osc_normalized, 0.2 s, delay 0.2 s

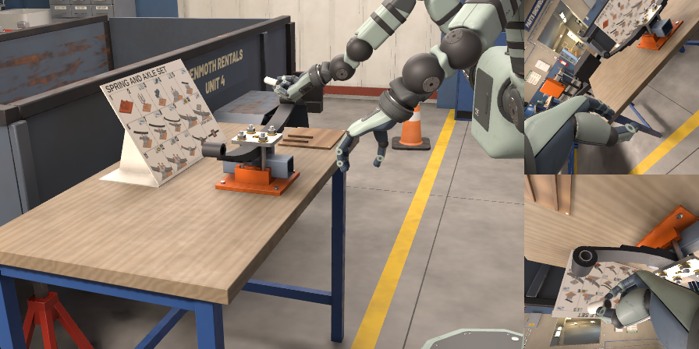R 628 -275 1021, 80 -58 16, 45 39 -81, 6, tips 13 25 104, 13 52 105, 6 37 56, -8 35 49. L 433 375 1001, 0 0 -100, -97 25 0, 40, tips 37 -22 103, 17 -75 105, 6 -75 107, -11 -74 102. Base. Camera 527 1497 1388, 8 -94 -34, -100 -8 -3

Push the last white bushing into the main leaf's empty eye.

[0.000, 0.004, 0.001, 0.000, 0.000, 0.000, 1.00, 0.000, 0.000, 0.000, 0.000, 0.000, 0.000, 0.000, 0.000, 0.000, 0.000, 0.000, 0.000, 0.000, 0.004, -0.002, 0.000, 0.000, 0.000, 0.01, 0.000, 0.000, 0.000, 0.000, 0.000, 0.000, 0.000, 0.000, 0.000, 0.000, 0.000, 0.000, 0.035, 0.294, 0.061]
